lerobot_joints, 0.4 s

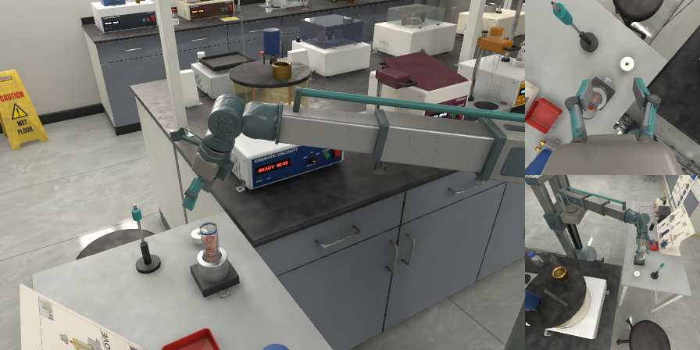R joints 33 97 185 165 -8 -74 -161, 784 -512 188, 26 -33 -91, -78 -62 0, 67. Torso joints 651. Base. Camera 1007 270 713, -38 -77 -51, -88 47 -4
{"j1.pos": 33.0, "j2.pos": 97.3, "j3.pos": 184.7, "j4.pos": 165.0, "j5.pos": -7.7, "j6.pos": -73.7, "j7.pos": -161.0, "grip.pos": 69, "t1.pos": 651.3, "forward.pos": 0.0, "left.pos": 0.0, "turn_left.pos": 0.0}

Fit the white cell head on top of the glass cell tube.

{"j1.pos": 36.3, "j2.pos": 91.8, "j3.pos": 196.2, "j4.pos": 177.1, "j5.pos": -9.0, "j6.pos": -67.9, "j7.pos": -158.8, "grip.pos": 75, "t1.pos": 651.3, "forward.pos": -0.1, "left.pos": 0.0, "turn_left.pos": 0.0}
